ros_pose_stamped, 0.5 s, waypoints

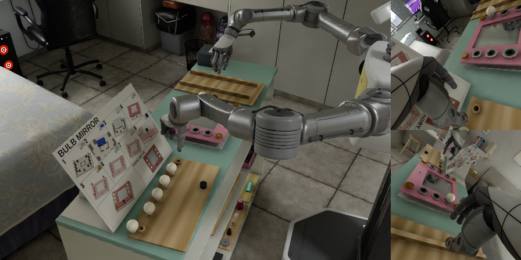R 696 -250 948, 6 16 -98, 30 94 17, 36, tips 14 25 134, 26 77 136, 6 76 135, -11 44 71. L 685 295 928, 0 0 -100, -75 66 0, 34, tips 13 -16 134, 16 -86 135, 7 -47 80, -11 -43 71. Base. Camera 242 1255 1740, 29 -76 -59, -93 -36 -1
right_pose: {position: {x: 0.6956, y: -0.2501, z: 0.9480}, orientation: {x: 0.152, y: 0.984, z: 0.086, w: 0.017}}
right_gripper: {position: 0.0360}
right_thumb: {thumb_x: 0.0143, thumb_y: 0.0246, thumb_z: 0.1336}
right_index: {index_x: 0.0256, index_y: 0.0771, index_z: 0.1359}
right_middle: {middle_x: 0.0065, middle_y: 0.0765, middle_z: 0.1349}
right_ring: {ring_x: -0.0109, ring_y: 0.0438, ring_z: 0.0710}
left_pose: {position: {x: 0.6851, y: 0.2948, z: 0.9281}, orientation: {x: -0.412, y: 0.911, z: -0.002, w: 0.002}}
left_gripper: {position: 0.0341}
left_thumb: {thumb_x: 0.0129, thumb_y: -0.0161, thumb_z: 0.1343}
left_index: {index_x: 0.0160, index_y: -0.0856, index_z: 0.1354}
left_middle: {middle_x: 0.0067, middle_y: -0.0471, middle_z: 0.0803}
left_ring: {ring_x: -0.0107, ring_y: -0.0432, ring_z: 0.0712}
base: {forward: 0.0000, left: 0.0000, turn_left: 0.000}

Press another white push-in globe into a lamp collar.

right_pose: {position: {x: 0.6956, y: -0.2505, z: 0.9472}, orientation: {x: 0.152, y: 0.984, z: 0.085, w: 0.017}}
right_gripper: {position: 0.0366}
right_thumb: {thumb_x: 0.0144, thumb_y: 0.0239, thumb_z: 0.1339}
right_middle: {middle_x: 0.0065, middle_y: 0.0773, middle_z: 0.1356}
right_ring: {ring_x: -0.0107, ring_y: 0.0436, ring_z: 0.0708}
left_pose: {position: {x: 0.6766, y: 0.3553, z: 0.9012}, orientation: {x: -0.422, y: 0.907, z: 0.000, w: -0.001}}
left_gripper: {position: 0.0335}
left_thumb: {thumb_x: 0.0128, thumb_y: -0.0164, thumb_z: 0.1343}
left_index: {index_x: 0.0160, index_y: -0.0849, index_z: 0.1354}
left_middle: {middle_x: 0.0066, middle_y: -0.0471, middle_z: 0.0804}
left_ring: {ring_x: -0.0106, ring_y: -0.0432, ring_z: 0.0713}
base: {forward: 0.0000, left: 0.0001, turn_left: 0.000}
